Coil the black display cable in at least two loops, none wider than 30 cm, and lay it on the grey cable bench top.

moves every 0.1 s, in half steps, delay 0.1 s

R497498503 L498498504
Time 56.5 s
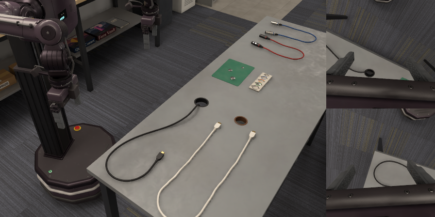C541 R421678446500600501523500597110e349598462 L484674559500600500524500597110e456598627

B502500497
B509499490
B518499481
B526498471
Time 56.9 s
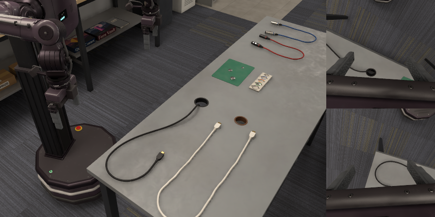C541 R420678445500600500525500597110e349598462 L485673556500600500526500597110e458598625

B533497463
B538497457
B542496452
B545495449
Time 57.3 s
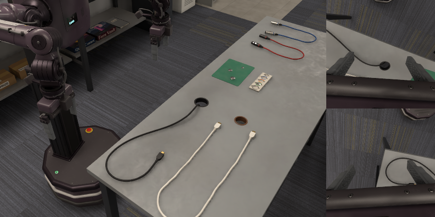C541 R418679433500600501537499593110e349598459 L496674535500600500537500593110e475598609

B546495449
B544496450
L498500504 B542496452
B538496457
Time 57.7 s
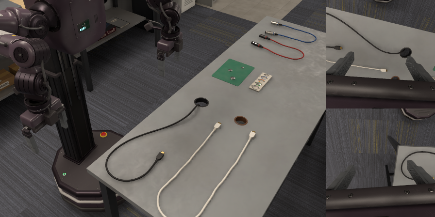C541 R411679418500600501551499586110e348598455 L505674507500600500551500586110e496598584

B532497464
B524498472
B517499481
B509500490
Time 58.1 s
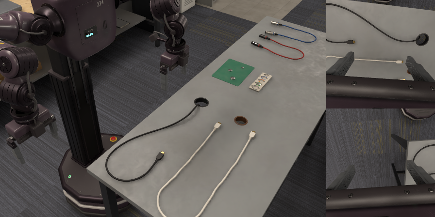C541 R406679409500600501560499580110e346598452 L508674487500600501560500580110e508598563

hold
hold
hold
hold
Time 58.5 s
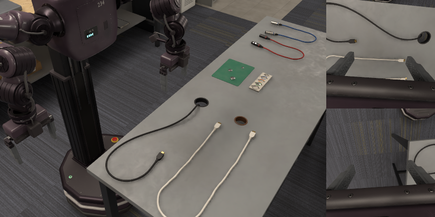C541 R405678409500600501560499580110e346598452 L508674486500600500561500579110e510597560

hold
hold
hold
hold
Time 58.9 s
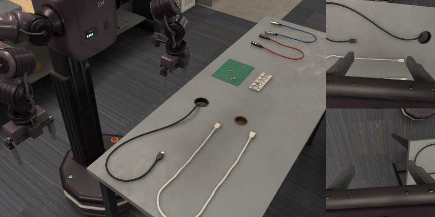C541 R405679408500600501560499580110e346598452 L508674486500600500561500579110e510598560

hold
R498502505500500500497 L500500504500502500496
R491522511500498500500e500492504 L505508509500508500500e497496501
R482544520500494500500e498482514 L509520515500516500489e499488508
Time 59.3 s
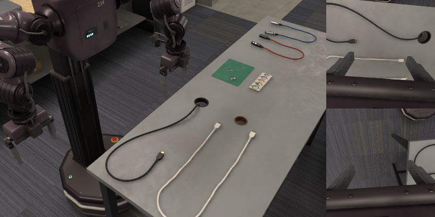C541 R405679409500600501560499580110e346598452 L508674486500600500562500578110e510598560

R473570530498490499492e495482515 L515530524498528499500e500484515
R467592538498488499489e489504506 L519536531500536500481e505492518
R470604541500486500500e488526492 L521540531500538500500e512504517
R478606538500484500492e495534482 L522542530500538500493e515510516
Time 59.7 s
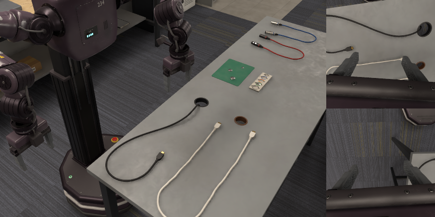C541 R399697416500600501554500584096e344596455 L512682491500600500578500563091e511595564

R484608539498482499500 L524544530500538500500e515512516
R494604543498476499485 L524544530500538500493e515512516
R517582554498462499500 L523542532500538500500e513512515
R541556560500450500489 L521540531500538500492e511510514
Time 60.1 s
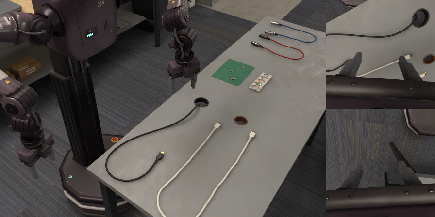C541 R397721424500600500538500592073e343604450 L517692497500600501593500537077e514597568

R553528544500456500500 L516532527498530499500e508510510
R555506523498470499500 L512524521500522500500e506508505
R554498511498476499500 L510520516500520500500e504506502
R550498512500478500493e503662499 L509520513500518500493
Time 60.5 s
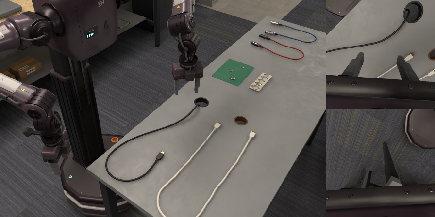C541 R410726432500600500509500600064e344621445 L521699502500600500599500515069e517599571

R540498509500482500500e521614497 L507516514500514500500
R539496507499486502500e535552485 L507512514498512499500
R536496508499488502500e537522482 L507512514500512500500
R535494505500488500500e535506481 L508510512500512500500e506512501
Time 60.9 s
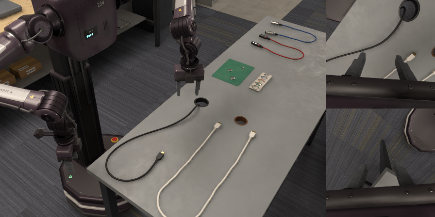C541 R419726433500600500495500600057e347643443 L523702504500600500600500504062e518600573

R531498503500490500500e534500483 L507512510500510500500e509518504
R534496502498490499500e536500483 L506512511500510500500e508516501
R540496503500488500495e543502482 L506514511500514500493e507514503
R559496505500482500500e561502477 L510520516500520500500e508516506
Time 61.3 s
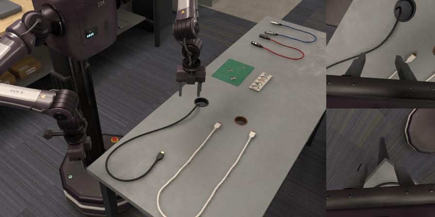C541 R427726433500600500486500599057e355643439 L525705506500600500600500495062e519602574

R576494502500478500500e580502475 L514528522500524500500e511524509
R590494499500476500495e592498476 L517532525498530499500e516532514
R606494500500472500500e608494481 L520538529498534499500e518536519
R615492499498470499497e619480486 L520538529500534500487e515534516
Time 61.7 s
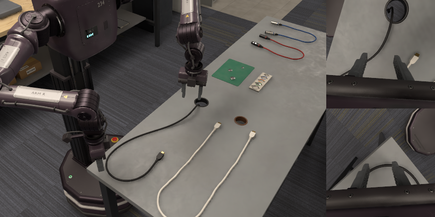C541 R445726433500600501469499595047e371643434 L528712510500600500597500474055e522607577

R615492497498470499500e623464495 L517534525500530500500e512532512
R607490496498474499497e617458505 L512524521500524500500e509526509
R590490495500478500500e601462515 L510518518500518500500
R570492497501482498500e583468516 L504510511500512500500
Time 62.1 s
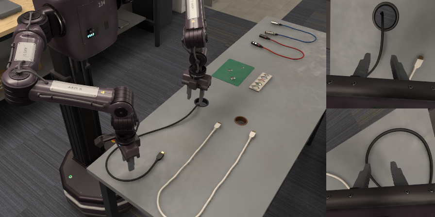C541 R470724432499600500450499586041e397636433 L532719515500600500589500454041e525614581

R552494497499486497500e561474515 L499504506
R531496499498492499500e545484512
R513498501e526494510
R502498501
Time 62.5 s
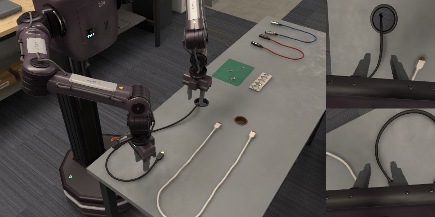C541 R480723430500600500442500581041e410630436 L532720516500600500587500451041e525614581

hold
hold
hold
L499498502
R496498505 L498498504
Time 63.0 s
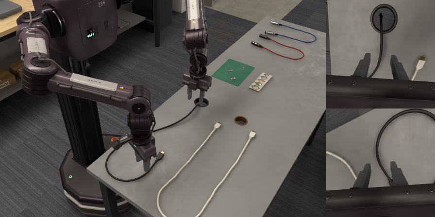C541 R480723430500600500442500582041e410630436 L532720516500600500587500451041e525614581

hold
hold
hold
R494516493500498500500 L497518501
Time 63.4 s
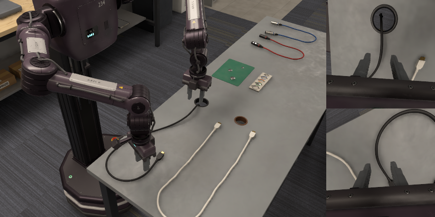C541 R480723431500600500442500582041e410630436 L532720516500600500587500451041e525614582

R491534485500496500500 L497538503
R493544486 L498546504
R496544494 L499542502
R496536500 L497532501
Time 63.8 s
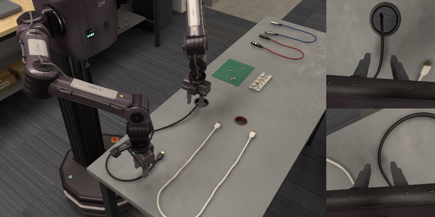C541 R479731428500600500441500581041e411633436 L532729516500600500587500451041e526618580

R499524502 L498520504
R499512502 L498508504
hold
hold
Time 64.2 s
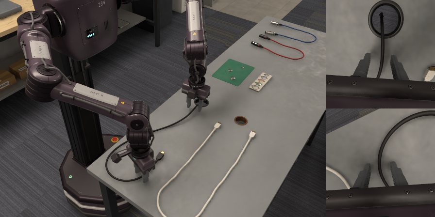C541 R479736428500600500441500581041e412636437 L532733516500600500587500451041e526621579

R497498503500500500460 L499498502498500499460
L499498502500500500460
L499498502500500500460
R499498502
hold
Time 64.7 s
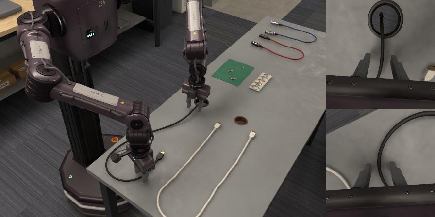C541 R479736428500600500441500581032e412636437 L532733516500600500587500451041e526621579

L497500501500500500468
hold
hold
hold
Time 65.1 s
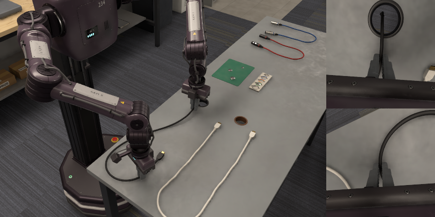C541 R479736428500600500441500581006e412636437 L532733516500600500587500451006e526622579

hold
hold
L499498502
hold
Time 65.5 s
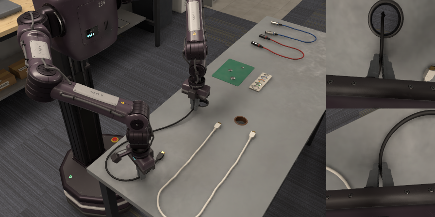C541 R479736428500600500441500581006e412636437 L532733516500600500587500451006e526622579

hold
hold
hold
hold
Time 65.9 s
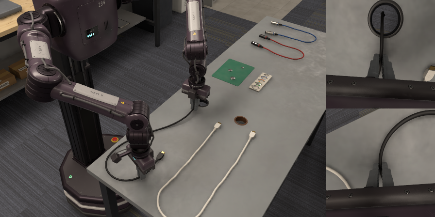C541 R479736428500600500441500581006e412636437 L532733516500600500587500451006e526622579

hold
hold
hold
hold
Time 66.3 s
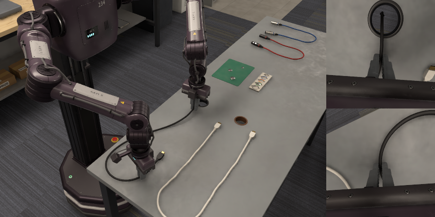C541 R479736428500600500441500581006e412636437 L532733516500600500587500451006e526622579

hold
hold
hold
hold
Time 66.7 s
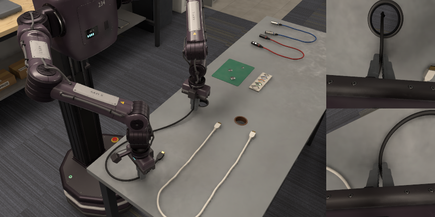C541 R479736428500600500441500581006e412636437 L532733516500600500587500451006e526622579

hold
hold
R497496501 L498486504
R496496498 L498472504
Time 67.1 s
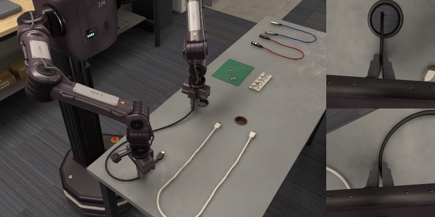C541 R479736428500600500441500581006e412636437 L532733516500600500587500451006e526622579

R493492497500502500500 L499456502
R490488493500506500500 L497444503e496470505
R484482491501508498500 L497428503e494462508
R479476488500510500500 L500418504e492458512
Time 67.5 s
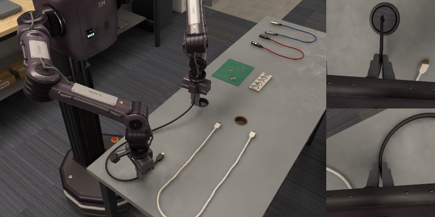C541 R478735426500600500443500582006e410635436 L532724516500600500587500451006e526616582

R478470486500510500500 L498412504e490456513
R478466486500512500500 L498412504
R474462484500514500500 L500414504
R473458483500514500500e479470493 L502414505
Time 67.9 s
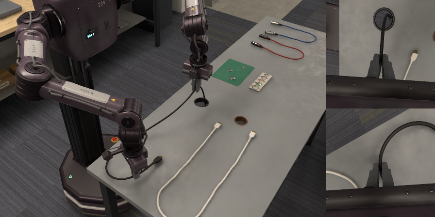C541 R473729423500600500450500586006e405633434 L532705517500600500587500451006e524607586

R469454481500516500500e478460495 L502414505
R467446481499516502500e479460497 L501414507500502500500
R462438478499518502500e474458499 L501414507e472452503
R457430478500520500500e469454501 L503418508500502500500e468450499
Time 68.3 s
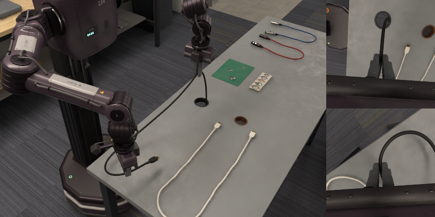C541 R467719418500600500460500592006e398625433 L533686517500600500587500450006e521597590

R459426479500522500500e466456502 L505422509500504500500e470454498
R458428481500522500500e469458506 L507432514500506500500e470456498
R456428485500522500500e468462507 L518444524500506500500e474466504
R455428488499522502500e470464508 L528452535500506500500
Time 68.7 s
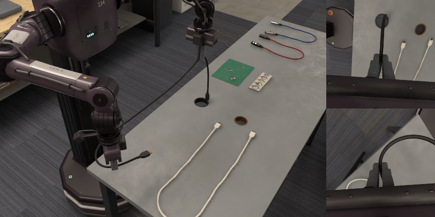C541 R458703413501600500476500597006e388615433 L534669519500600500585500448006e514586592

R461438493501520503500e476468509 L534464542500506500500
R470448498502516501500e483474508 L534476542501506498500
R477462498499512502500e488480508 L527486537503506499500
R481474498499508502500e493484506 L519492526
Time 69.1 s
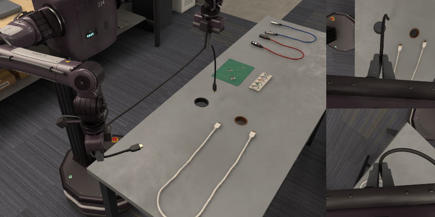C541 R449689411500600501492499600007e380608435 L541661527500600500583500444006e511583597

R489488500e501492503 L511496514500502500500
Re504498500
hold
hold
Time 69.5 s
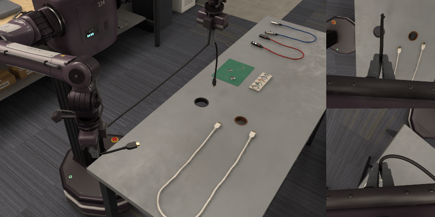C541 R447686411500600501496499600007e379606436 L543660530500600500581500442006e511582598

hold
hold
hold
hold
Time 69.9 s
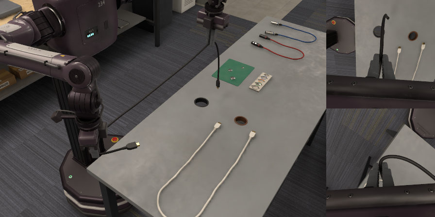C541 R447686411500600501496499600007e379606436 L544660530500600500581500442006e511582598

hold
hold
hold
hold
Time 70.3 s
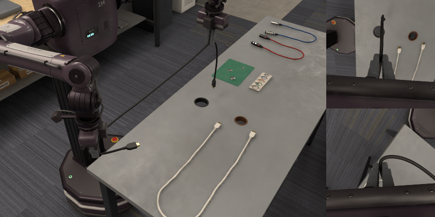C541 R447686411500600501496499600007e379606436 L544660530500600500581500442006e511582598

hold
hold
hold
hold
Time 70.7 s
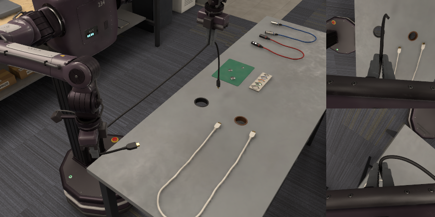C541 R447686411500600501496499600007e379606436 L544660530500600500581500442006e511582598

hold
hold
hold
hold
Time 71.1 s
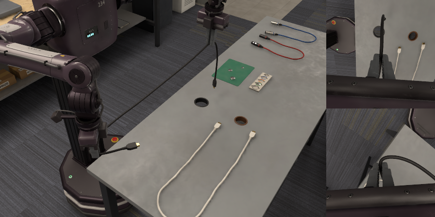C541 R447686411500600501496499600007e379606436 L544660530500600500581500442006e511582598

hold
hold
hold
hold
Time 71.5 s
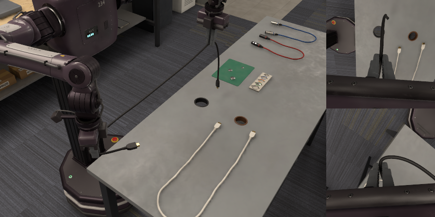C541 R447686411500600501496499600007e379606436 L544660530500600500581500442006e511582598

hold
hold
hold
hold
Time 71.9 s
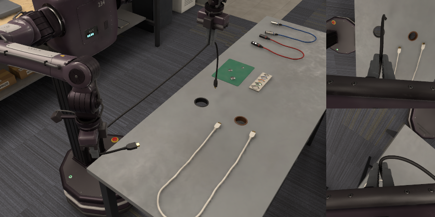C541 R447686411500600501496499600007e379606436 L544660530500600500581500442006e511582598

hold
hold
hold
hold
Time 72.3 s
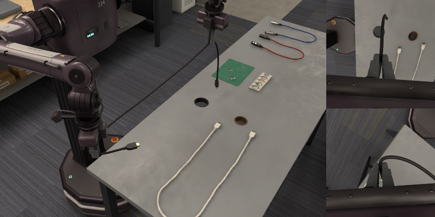C541 R447686411500600501496499600007e379606436 L544660530500600500581500442006e511582598

hold
hold
hold
hold
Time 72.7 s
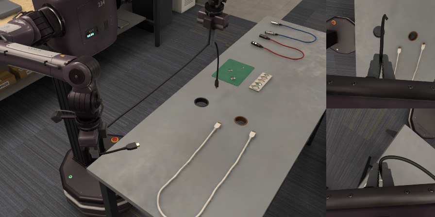C541 R447686411500600501496499600007e379606436 L544660530500600500581500442006e511582598

hold
hold
hold
hold
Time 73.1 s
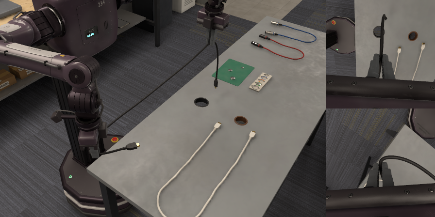C541 R447686411500600501496499600007e379606436 L544660530500600500581500442006e511582598

hold
hold
hold
hold
